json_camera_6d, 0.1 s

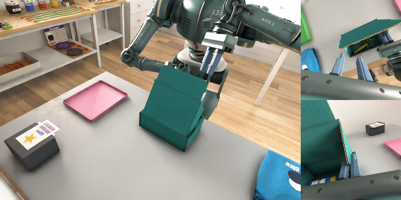R 18 -8 785, -61 60 -52, -79 -40 46, 3. L 197 -106 657, -32 91 28, -35 -38 85, 30. Base. Camera 600, 6 -77 -63
{"right": {"position": [0.018, -0.008, 0.785], "rotation": [-0.065, -0.695, -0.716, -0.792, -0.401, 0.461], "gripper": 0.003}, "left": {"position": [0.197, -0.106, 0.657], "rotation": [-0.882, -0.174, -0.438, -0.349, -0.384, 0.855], "gripper": 0.030}, "base": [0.000, 0.000, 0.000]}

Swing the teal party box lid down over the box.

{"right": {"position": [0.017, -0.007, 0.787], "rotation": [-0.071, -0.688, -0.722, -0.789, -0.404, 0.463], "gripper": 0.005}, "left": {"position": [0.183, -0.125, 0.646], "rotation": [-0.957, -0.190, -0.221, -0.126, -0.413, 0.902], "gripper": 0.037}, "base": [0.000, 0.000, 0.000]}
